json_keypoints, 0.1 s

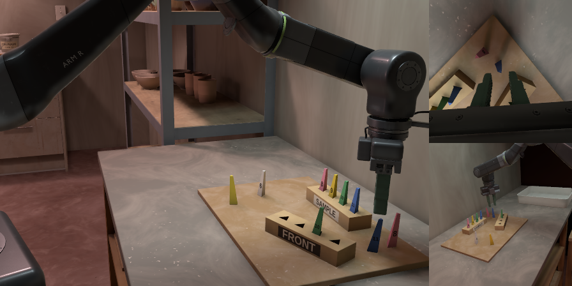R 698 -280 104, -3 -2 -100, -81 -58 4, 26. Base. Camera 37 -722 427, 55 79 -28, 82 -57 0
{"arm": {"points": [701.8, -277.3, 224.2, 716.7, -266.6, 103.4, 679.7, -293.2, 105.1]}, "base": [0.0, 0.0, 0.000]}

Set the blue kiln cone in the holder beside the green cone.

{"arm": {"points": [702.2, -277.2, 215.2, 717.2, -266.7, 94.5, 679.8, -292.7, 96.2]}, "base": [-0.1, 0.0, 0.000]}
